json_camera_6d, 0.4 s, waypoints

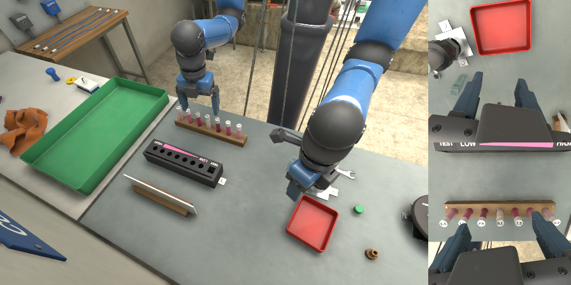R -43 -111 674, 9 60 79, -96 -17 23, 94. L 208 107 506, 9 60 79, -80 52 -30, 50. Base. Camera 624, -9 -60 -79
{"right": {"position": [-0.043, -0.111, 0.674], "rotation": [-0.273, 0.779, -0.565, -0.958, -0.167, 0.233], "gripper": 0.094}, "left": {"position": [0.208, 0.107, 0.506], "rotation": [0.596, 0.606, -0.526, -0.798, 0.521, -0.302], "gripper": 0.050}, "base": [0.000, 0.000, 0.000]}

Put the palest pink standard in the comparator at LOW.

{"right": {"position": [-0.043, -0.111, 0.675], "rotation": [-0.243, 0.784, -0.572, -0.966, -0.143, 0.215], "gripper": 0.094}, "left": {"position": [0.207, 0.107, 0.505], "rotation": [0.595, 0.607, -0.527, -0.798, 0.521, -0.302], "gripper": 0.050}, "base": [0.000, 0.000, 0.000]}
